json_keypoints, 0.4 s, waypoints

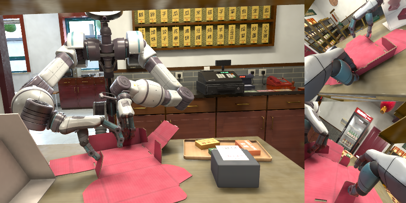R 886 -23 88, 5 49 -87, 7 87 49, 70, tips 21 13 153, 30 103 154, 5 103 154. L 659 58 46, 11 2 -99, -97 -20 -11, 0, tips 21 -49 153, 29 -66 154, 5 -67 152. Base. Camera 1620 2 386, -96 18 -19, 19 98 -4
{"right": {"points": [880.0, -81.2, 192.3, 882.5, -62.0, 65.6, 888.6, 16.4, 109.6], "thumb": [21.3, 12.7, 153.2], "index": [29.8, 103.1, 154.5], "middle": [5.4, 103.4, 154.5]}, "left": {"points": [645.4, 55.8, 165.1, 648.9, 56.4, 44.7, 668.3, 60.4, 47.0], "thumb": [21.3, -48.7, 152.8], "index": [28.8, -66.2, 153.6], "middle": [5.4, -67.0, 152.3]}, "base": [0.0, 0.0, 0.000]}

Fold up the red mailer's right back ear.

{"right": {"points": [878.2, -33.7, 158.3, 879.7, -22.5, 30.8, 886.5, 57.7, 69.0], "thumb": [22.1, 14.6, 153.2], "index": [29.8, 103.2, 154.5], "middle": [5.4, 103.6, 154.5]}, "left": {"points": [648.1, 58.6, 153.9, 649.9, 57.5, 33.5, 669.4, 61.5, 35.5], "thumb": [24.3, -73.8, 142.2], "index": [29.1, -51.8, 147.5], "middle": [5.9, -61.8, 150.4]}, "base": [0.0, -0.1, 0.000]}
